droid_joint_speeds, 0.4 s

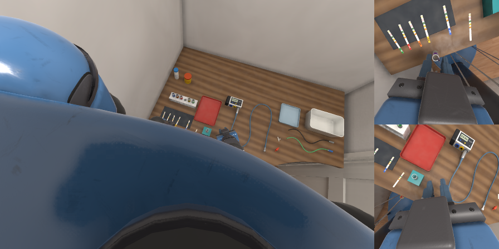R joints -36 -30 128 -11 -62 -8, 347 -68 163, 57 21 -79, 63 -73 26, 20. L joints 8 -39 126 8 -74 -34, 244 208 88, 23 -10 -97, -42 -91 0, 26. Torso joints 800. Camera 77 23 897, 28 14 -95, 44 -90 0

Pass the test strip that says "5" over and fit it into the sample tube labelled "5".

[0.00, 0.00, 0.00, 0.00, 0.00, 0.00, 0.79, 0.10, 0.09, 0.35, 0.01, -0.45, -0.04, 0.72, 0.000]
